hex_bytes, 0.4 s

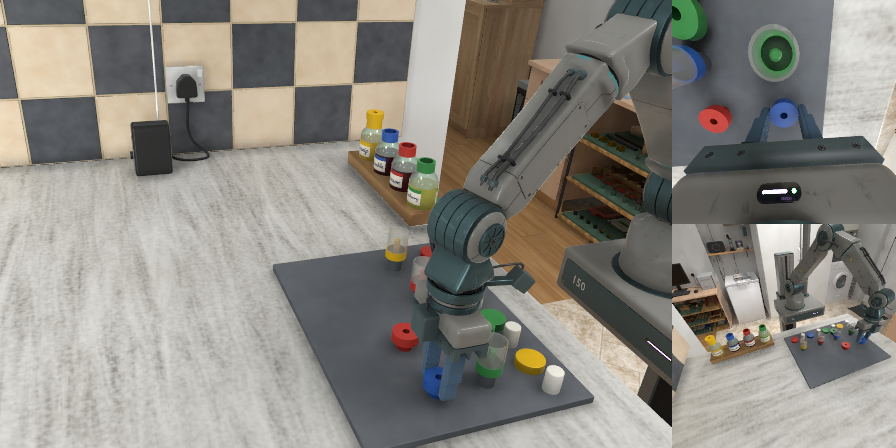R 166 564 644, -1 100 0, 33 0 -94, 39. Camera 603, 3 47 88, 100 -6 0

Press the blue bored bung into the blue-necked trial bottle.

7FB80278B800800800BD0
